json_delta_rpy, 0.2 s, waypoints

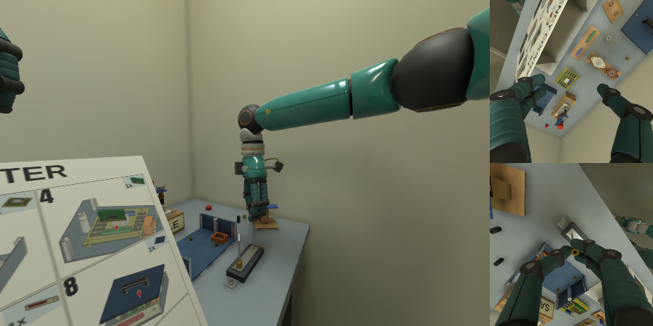R 572 -166 110, -4 0 -100, -100 -6 4, 0, tips 0 -8 145, 12 7 146, -12 12 146. L 438 212 332, 0 0 -100, 26 97 1, 79, tips 0 49 145, 12 -47 147, -12 -47 147. Base. Camera 196 -27 281, 95 -29 -11, -29 -96 0

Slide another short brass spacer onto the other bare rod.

{"right": {"position": {"x": 0.0, "y": 0.0, "z": -6.0}, "rotation": {"roll": 0.1, "pitch": 0.1, "yaw": 0.0}, "thumb": {"thumb_x": 0.0, "thumb_y": 3.3, "thumb_z": -1.3}, "index": {"index_x": 0.0, "index_y": -0.5, "index_z": -0.1}, "middle": {"middle_x": 0.0, "middle_y": -4.9, "middle_z": -1.9}}, "left": {"position": {"x": -0.1, "y": 0.2, "z": 0.2}, "thumb": {"thumb_x": 0.0, "thumb_y": 0.3, "thumb_z": 0.0}, "index": {"index_x": 0.0, "index_y": -0.3, "index_z": 0.0}, "middle": {"middle_x": 0.0, "middle_y": -0.3, "middle_z": 0.0}}}
